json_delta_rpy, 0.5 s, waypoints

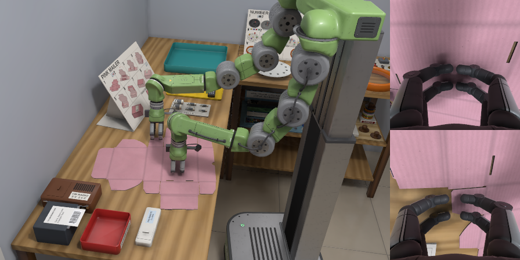R 582 -158 6, 0 18 -98, -1 98 18, 18, tips 18 -17 130, 18 17 130, -18 17 130, -18 -17 130. L 483 45 0, 2 -16 -99, -1 99 -16, 4, tips 19 9 129, 18 -11 131, -18 -11 131, -18 9 129. Base. Camera 454 1321 1070, -2 -82 -57, -100 1 3

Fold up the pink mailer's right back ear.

{"right": {"position": {"x": 1.5, "y": 12.7, "z": -5.3}, "rotation": {"roll": -0.1, "pitch": -0.1, "yaw": -0.1}, "thumb": {"thumb_x": 0.0, "thumb_y": 0.3, "thumb_z": -0.2}, "index": {"index_x": 0.0, "index_y": 0.2, "index_z": -0.7}, "middle": {"middle_x": 0.0, "middle_y": 0.2, "middle_z": -0.7}, "ring": {"ring_x": 0.0, "ring_y": -0.2, "ring_z": -0.7}}, "left": {"position": {"x": -2.5, "y": -0.4, "z": -19.2}, "rotation": {"roll": -0.4, "pitch": 0.4, "yaw": -1.2}, "grip": 0.13, "thumb": {"thumb_x": -1.0, "thumb_y": 13.5, "thumb_z": 11.5}, "index": {"index_x": 0.0, "index_y": -0.3, "index_z": -0.3}, "middle": {"middle_x": 0.0, "middle_y": -0.7, "middle_z": 0.2}, "ring": {"ring_x": 0.0, "ring_y": 10.6, "ring_z": 8.2}}}
